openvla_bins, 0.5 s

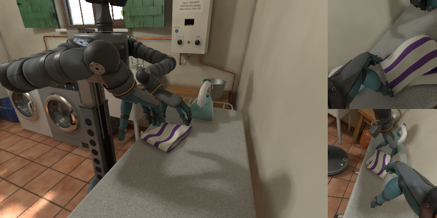R -74 54 460, -5 93 37, 59 -27 76, 96, tips 15 -12 123, 21 106 124, 4 107 125, -13 107 122, -28 104 102. L 45 50 665, 21 87 45, -87 -4 49, 96, tips 15 9 124, 21 -102 125, 4 -102 125, -12 -103 122, -28 -100 105. Camera 1230, 1 -91 -42

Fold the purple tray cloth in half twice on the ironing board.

128 128 128 128 128 128 255 128 128 128 128 128 128 128 128 128 128 128 128 128 128 128 131 128 131 128 128 128 255 128 128 128 128 128 128 128 128 128 128 128 128 128 128 128
